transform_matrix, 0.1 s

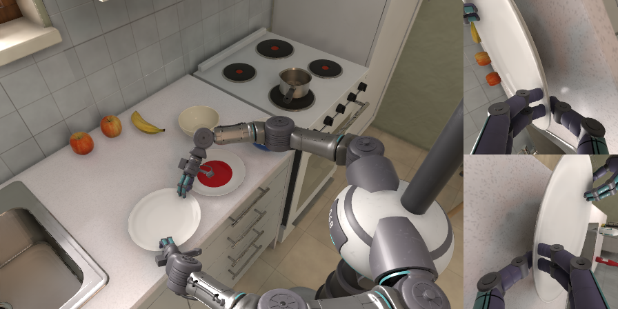R 494 -169 55, 31 74 -59, 22 55 81, 0, tips 0 -8 95, 8 1 95, -8 0 95. L 518 -7 54, 46 -67 -58, -3 65 -76, 0, tips 0 10 95, 8 -3 95, -8 2 93. Camera 324 386 812, 3 -69 -72, -100 -4 -1
right matrix: -0.923 0.221 0.315 0.494 0.384 0.548 0.743 -0.169 -0.008 0.807 -0.591 0.055; gripper: 0.000; thumb: 0.000 -0.008 0.095; index: 0.008 0.001 0.095; middle: -0.008 0.000 0.095
left matrix: -0.885 -0.027 0.464 0.518 -0.369 0.648 -0.667 -0.007 -0.283 -0.761 -0.583 0.054; gripper: 0.000; thumb: 0.000 0.010 0.095; index: 0.008 -0.003 0.095; middle: -0.008 0.002 0.093

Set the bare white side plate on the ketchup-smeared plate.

right matrix: -0.923 0.211 0.322 0.473 0.384 0.547 0.744 -0.208 -0.019 0.810 -0.586 0.056; thumb: 0.000 0.016 0.077; index: 0.008 -0.017 0.083; middle: -0.008 -0.016 0.083
left matrix: -0.881 -0.018 0.473 0.495 -0.370 0.649 -0.664 -0.046 -0.296 -0.760 -0.578 0.055; thumb: 0.000 -0.014 0.078; index: 0.008 0.017 0.081; middle: -0.008 0.013 0.085
